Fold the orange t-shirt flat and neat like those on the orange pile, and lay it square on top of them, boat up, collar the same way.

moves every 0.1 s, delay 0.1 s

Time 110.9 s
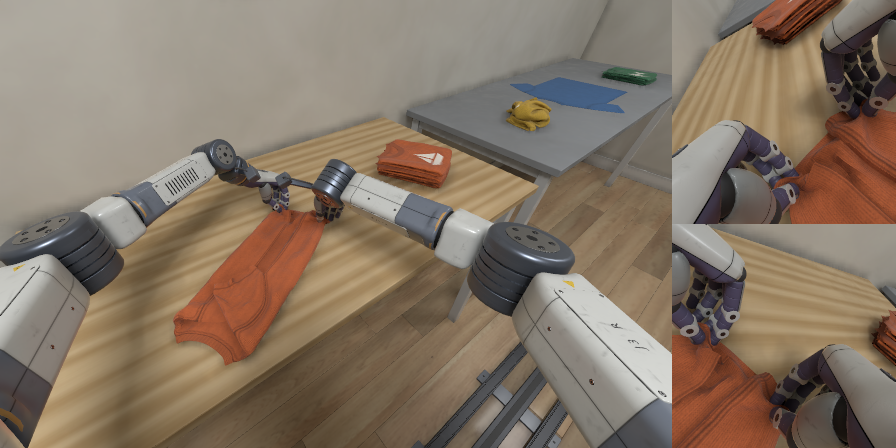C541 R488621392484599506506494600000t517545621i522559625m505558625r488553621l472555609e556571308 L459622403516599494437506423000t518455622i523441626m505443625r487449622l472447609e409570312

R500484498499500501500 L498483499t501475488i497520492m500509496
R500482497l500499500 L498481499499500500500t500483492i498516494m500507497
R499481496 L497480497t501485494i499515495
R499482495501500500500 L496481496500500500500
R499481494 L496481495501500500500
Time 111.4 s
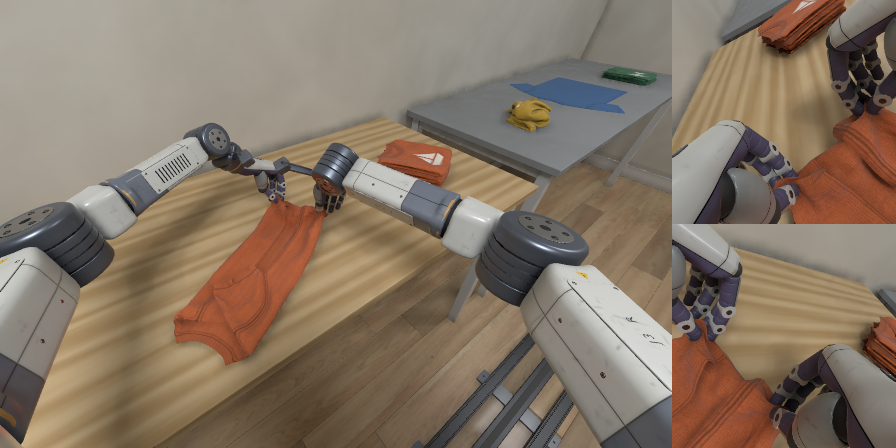C541 R487611390483598506506495600000t517545621i522559626m505558625r488552621l472554609e559566309 L457611402516598493437505423000t517456622i521441626m504443626r487449622l472447609e405566311

R498481492501500499500 L496481493502500499500
R497483491501500499500 L496482491
R497483490502500499500m500486494 L496483490502500499500e483491491
R496484489 L496484489
R496485488501500499500 L496485488501501499500
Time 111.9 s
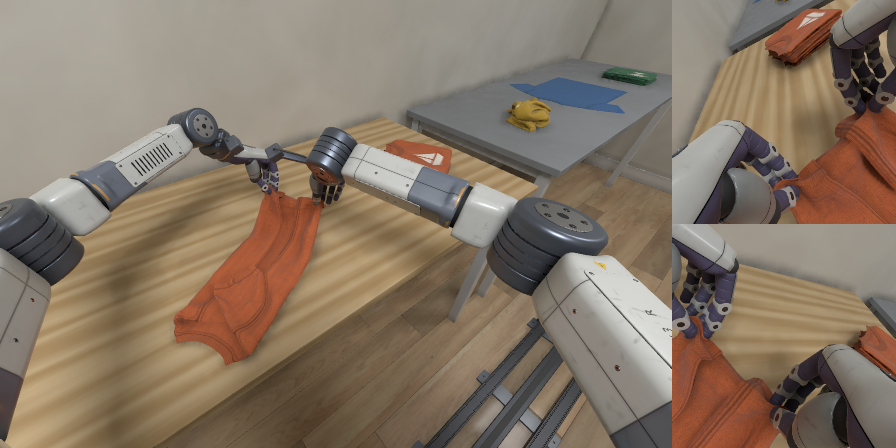C541 R486602386484598509506492599000t517545621i522559626m504558625r488552621l472554609e561562309 L455603399517598496437508423000t517456623i521441626m504444625r487449622l472447609e399563308

R496485488501500499500t505536477r500499500 L496486488501501499500
R496486488502500499500i498473487l500499500 L495486488502500499500
R496487487 L494486488
R495487486502500499500e502496500 L494486487502500499500
R495487485502500499500i499472487e501499500 L495487486502500499500
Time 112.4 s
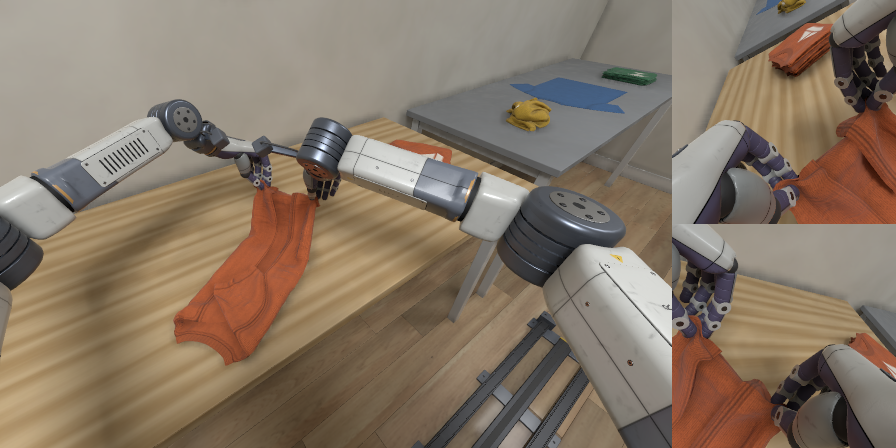C541 R484594379486598512507489599000t516548621i520560626m503555625r488551621l472553609e563558309 L452594391518598499437511423000t517456623i521441626m504444625r487449622l472447609e390560302

R494489485502500499500e501497500 L494489485502500499500
R494490485502500499500 L493490484502500499500
R494490484502500499500m501488494 L493491484502500499500
R494491483502500499500 L494491484502500499500
R494493483502500499500 L494493484502500499500
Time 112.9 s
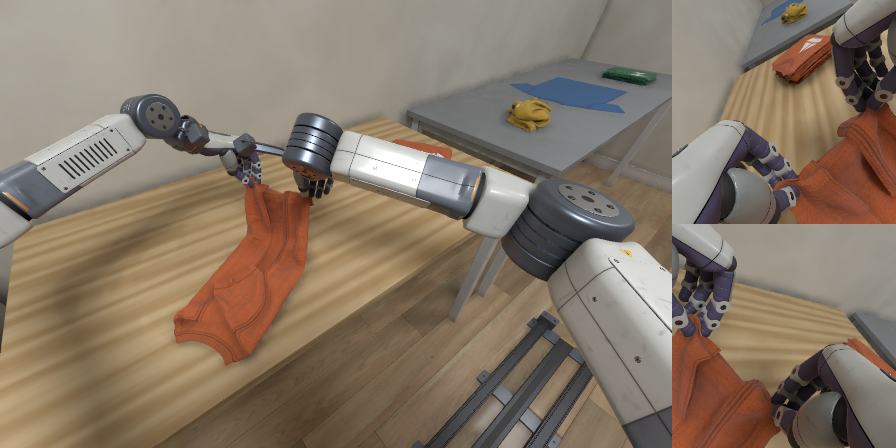C541 R481588372487598516506485599000t516548621i521560626m503555625r488551621l472553609e563556309 L450588384520598503437515424000t517456623i521441626m504444626r487449622l472447609e383559296

R494495483502500499500 L494494483502500499500
R494495483502500499500 L494495483502500499500
R494495483502500499500 L494495483502500499500
R494495484502500499500 L494495483502500499500
R494496484502500499500 L494496484502501499500e488496484
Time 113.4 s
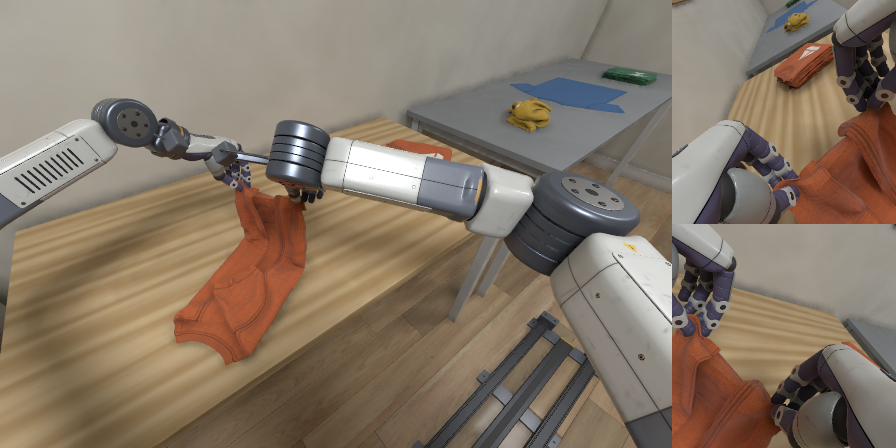C541 R478584362489597521506480598000t516548621i521560626m503555625r488551621l472553609e563554310 L446584374522597507438520424000t517456623i521441626m504444626r487449622l472447609e374558286

R495497485502500499500 L494497486502501499500
R495498487502500499500 L495498488502500499500
R496499490 L496499489
R497499492501500499500 L497499491501500500500
R498500494 L498500494
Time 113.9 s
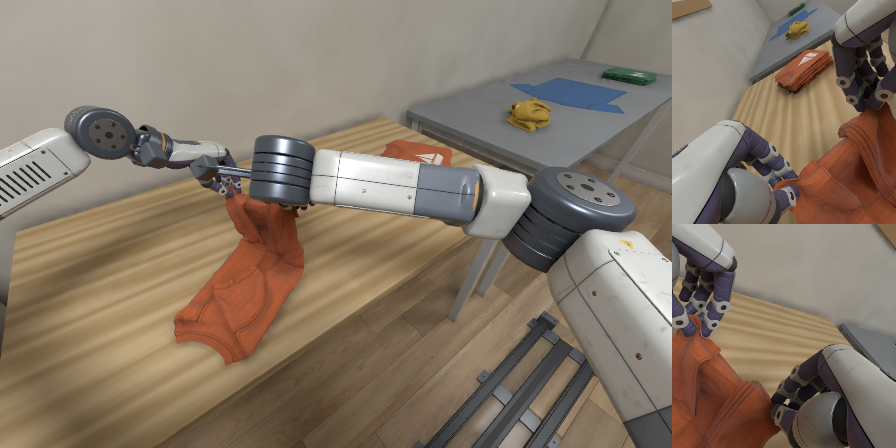C541 R475583355491597524506477597000t516548621i521560626m503555625r488551621l472553609e561552310 L443583367523597511438523425000t517456623i521441626m504444626r487449622l472447609e370557279

R498500495 L499500496
L499500498500500499500
hold
hold
hold
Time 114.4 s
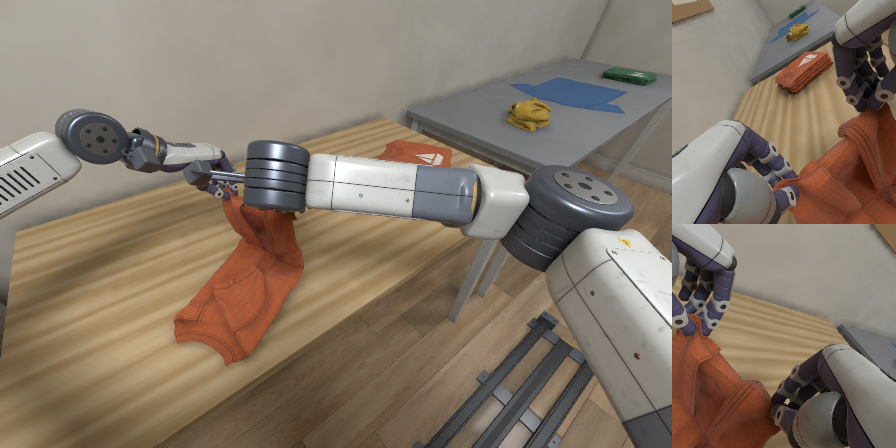C541 R475583353491597524506476597000t516548621i521560626m503555625r488551621l472553609e561552310 L443583366524596511438524425000t517456623i521441626m504444626r487449622l472447609e369557278

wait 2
R499500498 L499500498
R498500495501500500500 L498500495501500500500
R497500492 L497500492
R497501490501500499500e498495500 L496500490501500500500
R495501487501500499500e496490500 L496501488502500500500
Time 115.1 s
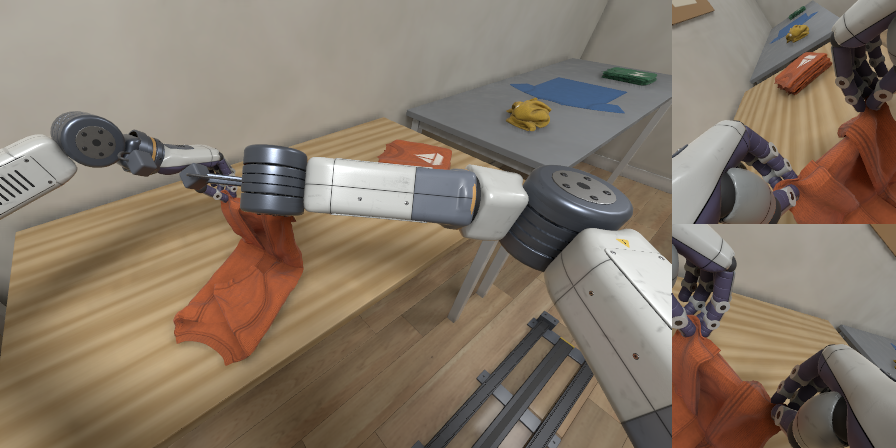C541 R474583351491596525506475597000t516548621i521560626m503555625r488551621l472553609e560551310 L442583363524596512438525426000t517456623i521441626m504444626r487449622l472447609e367557275

R494501485502500499500e496491500 L495502486
R494502483e494494500 L494502483502500499500
R494504483502500499500e495493500 L494503481502500499500
R494504482502499499500e492485499 L494504482502500499500
R494505482502499499500 L493505483502500499500
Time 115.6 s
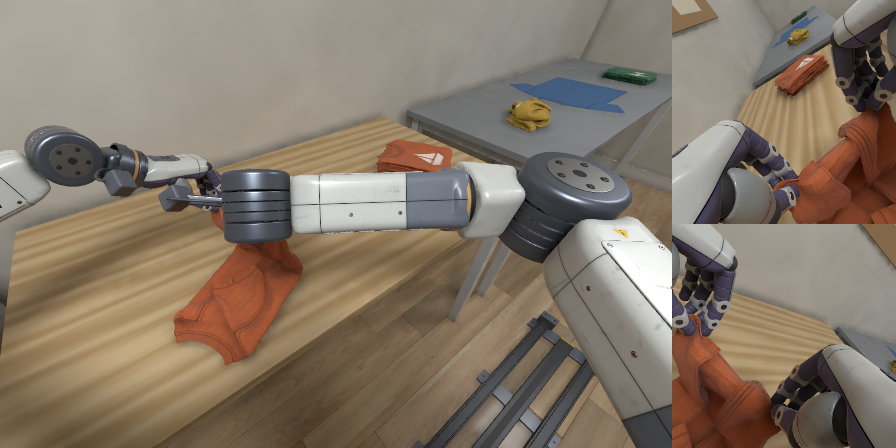C541 R471585343493595529505471596000t516548621i521560626m503555625r488551621l472553609e556546310 L439584355524596516438528427000t517456623i521441626m504444626r487449622l472447609e363556264

R494506483 L493505483502500499500
R494506484501500499500 L494505483
R494506484502500499500 L495506484501500500500
R494507484 L494507484501500500500
R494509484501500499500 L494509484501500499500
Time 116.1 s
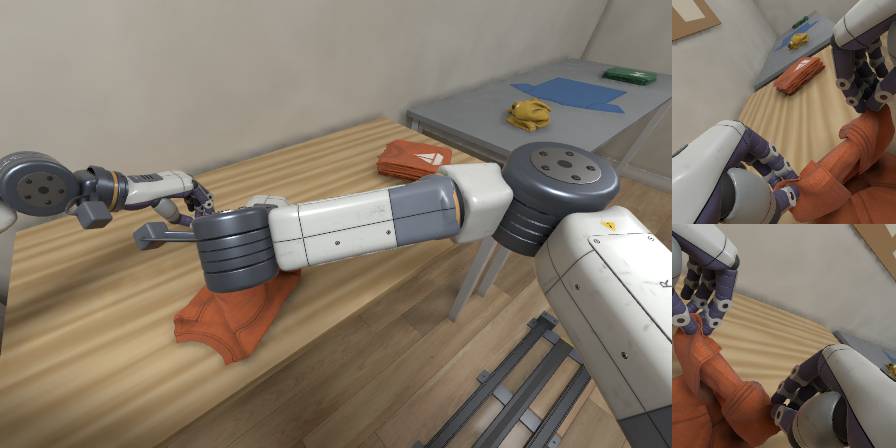C541 R468587334494595532504468595000t516548621i521560626m503555625r488551621l472553609e551546310 L436587346525595519439531427000t517456623i521441626m504444626r487449622l472447609e359555253

R494511485 L494511485501500499500
R494513485501500500500 L494513486
R494514485501500500500 L495514486501500500500
R495515486e490512500 L495515486
R495515487501500499500e490518500 L495516487501500500500e499496485
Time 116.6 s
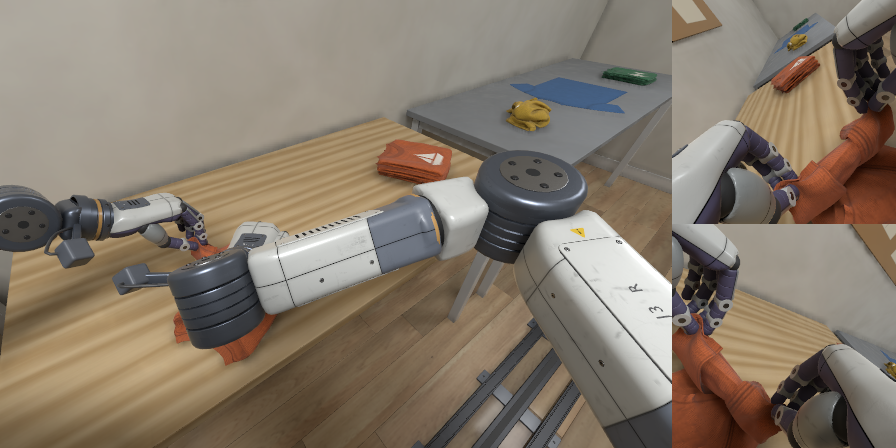C541 R465593326494594534504467594000t516548621i521560626m503555625r488551621l472553609e546548309 L433593339526594521439533428000t517456623i521441626m504444626r487449622l472447609e358553246

R496516489e490516500 L495516489501500499500
R496517490e492512499 L496516490e500500493
R497516491e492509499 L496516491e500499495
R497516491e494510499 L497516491
R497517491e492512498 L497517491
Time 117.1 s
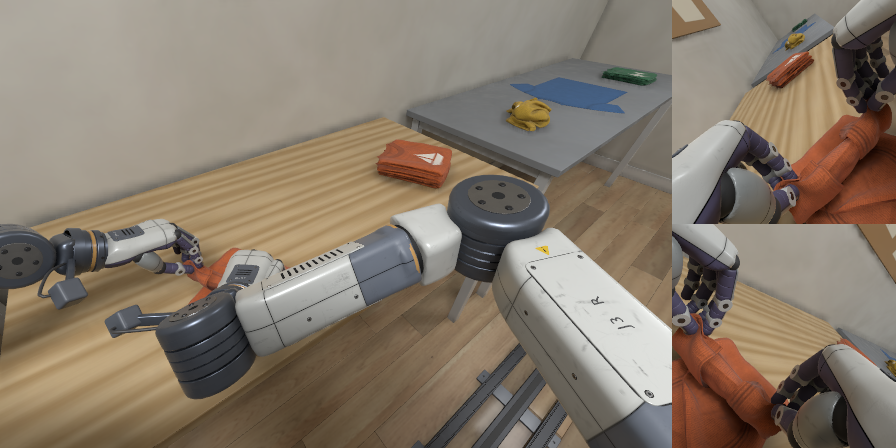C541 R463603320495594534504466594000t516548621i521560626m503555625r488551621l472553609e541557309 L431603332527594522439534428000t517456623i521441626m504444626r487449622l472447609e357551238

R497517492e495518498 L497518492
R498517494e497525497 L498517494
R499516495e500526497 L498515495
R499513496e500521497 L498513496
R499511497e500517497 L499511497
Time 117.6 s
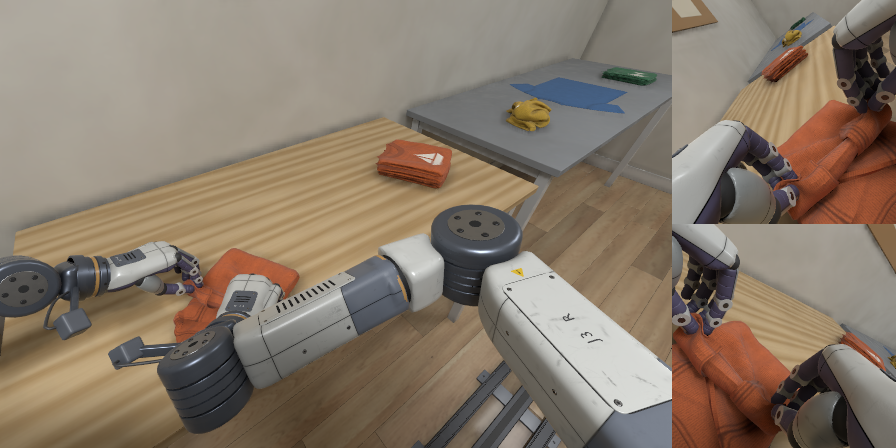C541 R461612316495594534504466594000t516548621i521561626m503555625r488551621l472553609e539568307 L430611329527594522439534428000t517456623i521441626m504444626r487449622l472447609e357551237

R499509498e500515497 L499509498
R500506499e501514497 L500506499
R500503500 L500503499
R500501500
hold
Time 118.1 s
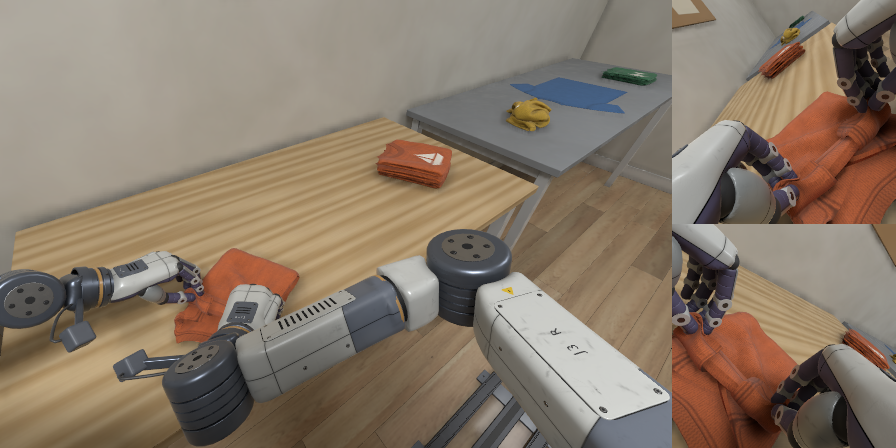C541 R461615316495594534504466594000t516548621i521560626m503555625r488551621l472553609e539573306 L429615328527594522439534428000t517456623i521441626m504444626r487449622l472447609e357551237

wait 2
L500500501501500500500
hold
L500500500
Rt505533478
R500501500498500501500t503525485i499476490m502491496r500501500l500501500 L500501499497500501500t500488495i500512496m500505498r500499500l500499500
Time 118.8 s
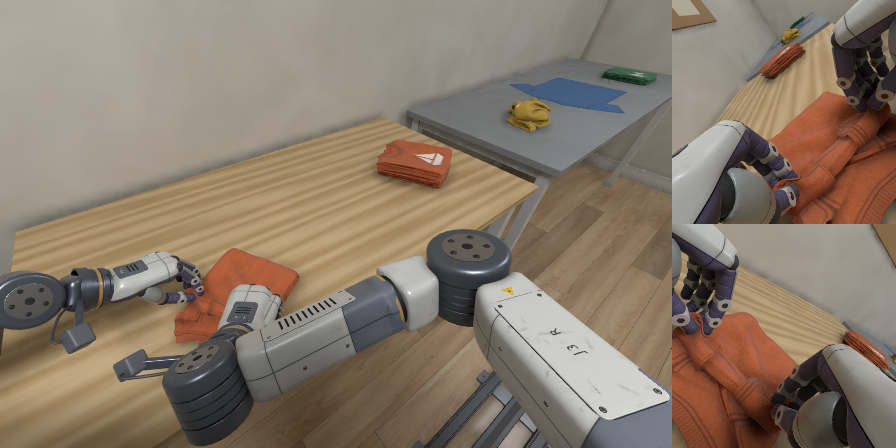C541 R461615316495594534504466594000t516548621i521561626m503555625r488551621l472553609e540573306 L429615328527594522439535429000t517456623i521441626m504444626r487449622l472447609e357551237

R500501500496500502500t500505498i500488496m502499499r500506500l500506500 L500502499495500502500t499500499i500505498m500500499r500494500l500494500
R500501499494500503500t499488503i501498499m501505500r500509500l500508500 L500502500494500502500t498509501i500499499m500497499r501492500l500491500
R499502499494500503500t499485503i502499499m501505500l499508500 L500502499494500502500t498510501i500498499m500497499r500492500l500494500
R498502498494500502500t498480503i500504499m500508500r500508500l500508500 L500501499494500503500t498513501i500493499m500493500r500492500l500493500
R499501498494500502500t499488502i500504500m500505501r500504500l500505500 L499501498494500503500t499508501i500494500m500495501r500494500l500494500
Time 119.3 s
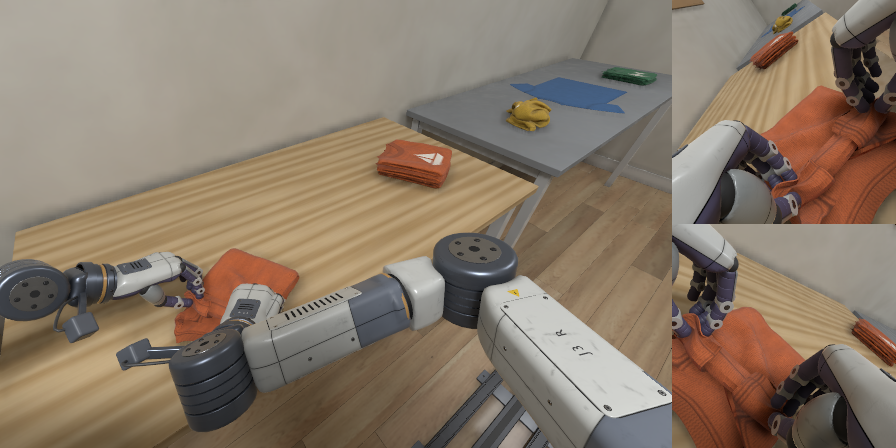C541 R460616315491596526505474596007t515537623i521559625m504559625r488560621l472561609e542575306 L429616327524596514438526426009t515465624i521441625m504441625r487441622l472440609e357551239

R499502498494500502500t500492500i500506500m500506500r500506500l501507500 L499501498494500502500t500506500i500494500m500494500r500493500l500492500
R499502498494500503500t500497500i500504500m500504500r500505500 L499501497494500502500t501504500i500495500m500495500r500494500l500493500
R499501497494500503500t500496500i500506500m500505500r500506500l500506500 L499501497494500503500t501505500i500495500m500495500r500494500l500494500
R498501496494500502500m500504500 L499501497494500503500
R497501496496500501500 L499501496496500502500
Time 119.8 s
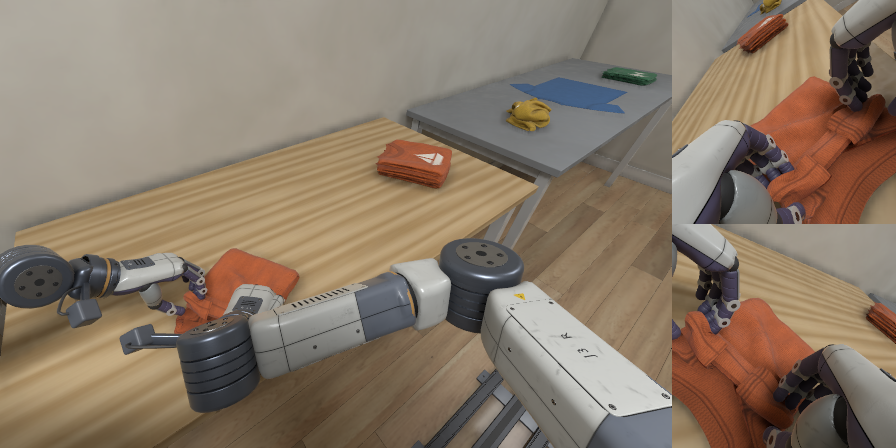C541 R459617313487598514506487599028t514525625i521568625m504568625r488569621l472571609e544577306 L428617325519598502437513423029t515475624i521431625m504431625r487431622l472429609e358552242

R497501495498500501500r500501500 L499501495497500501500
R497501494498500501500 L498501493
R497501493498500501500e497498500 L497501492498500501500
R497501492498500501500e496494501 L497501491498500501500
R496501491498500501500e494493501 L497501491498500500500
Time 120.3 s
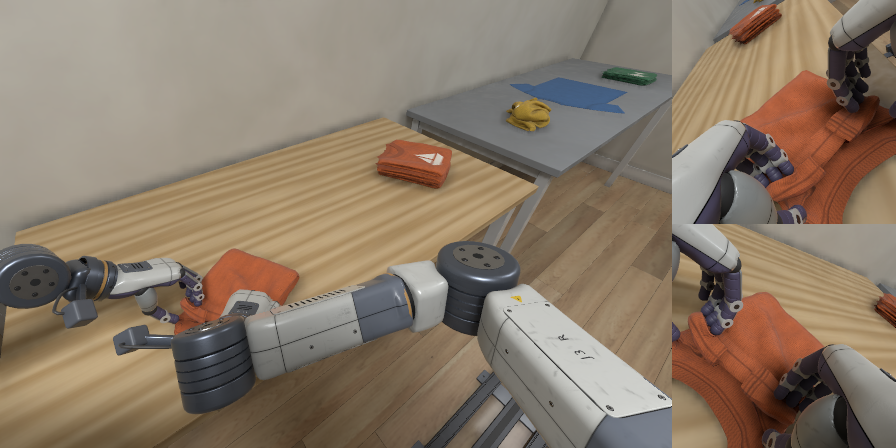C541 R458617309485598510506491599030t514524625i521569625m504570625r488570621l472572609e542577306 L427617321517599497437509423030t515476624i521431625m504431625r487430622l472428609e357551240

R496501491 L497501491498500500500
R496501491498500500500 L497501491498500501500
R496500491498500501500 L497501490498500501500
R496500491498500501500 L497501490498500501500
R496501491498500501500 L497501491
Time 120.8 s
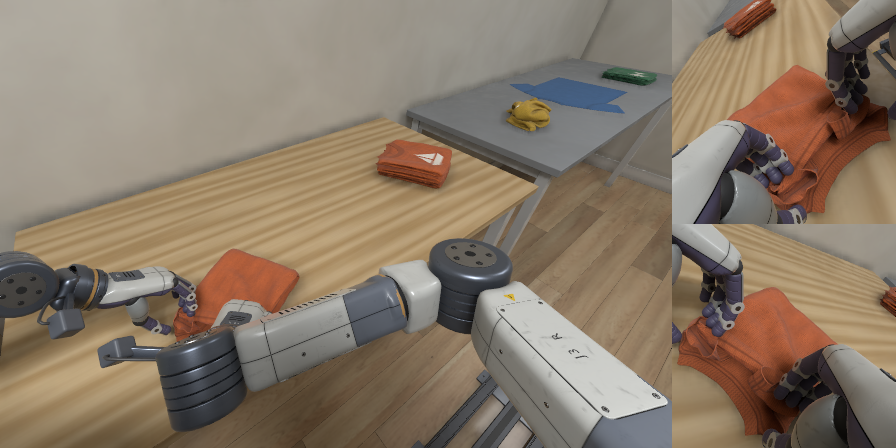C541 R456617304483598507506494600030t514524625i521569625m504570625r488570621l472572609e540577305 L426618316516599494437505422030t515476624i521431625m504431625r487430622l472428609e357550236

R496501492498500501500 L497500493498500501500
R497500493498500500500 L497500494
R498500495498500500500t501499500i500501500m500501500r500501500l500501500 L498500495498500501500i500499500m500499500r500499500l500499500
R498498496 L498499495
R499496496t500498500i500502500r500502500l500502500 L498496496t500502500i500498500m500498500r500499500l500498500
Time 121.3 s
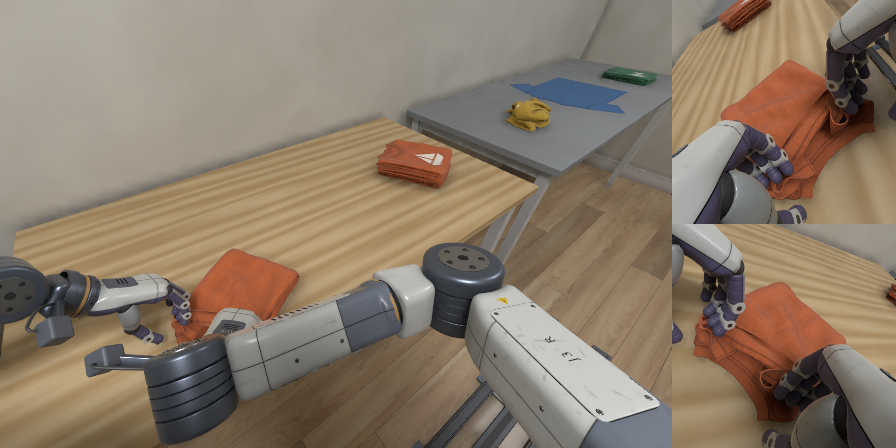C541 R454617301483598504507497600031t515524625i521570625m504570625r488570621l472572609e538578305 L424618312514599491437502422031t515476624i521430625m504430625r487429622l472428609e358548233

R499493496m500501500 L498493496
R499491496t500498500i500502500m500501500r500502500l500502500e497491502 L499491496m500498500r500498500l500498500
R499490497i500501500m500501500r500501500e497486503 L499490497t500501500
R499490499i500501500m500502500r500501500e499485504 L500490498t500501500i500499500
R499491500t500499500l500501500e498486503 L500490500
